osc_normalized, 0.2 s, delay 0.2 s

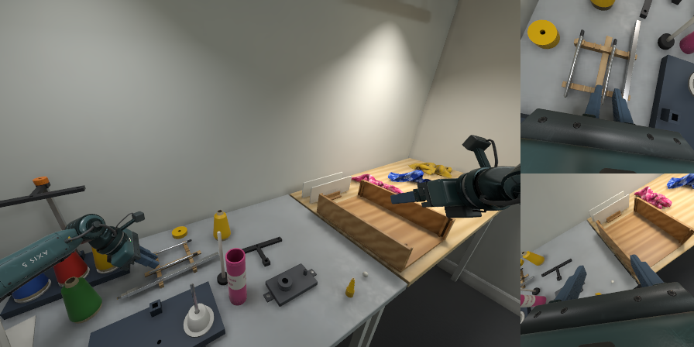R 485 -400 317, 79 0 -61, -1 -100 0, 80. L 599 280 61, 26 -48 -84, -88 -47 0, 20. Base. Head -5 24. Camera 121 -8 559, 91 -8 -41, -9 -100 0

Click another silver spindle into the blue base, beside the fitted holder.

[0.000, 0.000, 0.000, 0.000, 0.000, 0.000, -0.45, 0.030, -0.049, -0.083, 0.000, 0.000, 0.000, 0.64, 0.000, 0.000, 0.000, 0.000, 0.000]
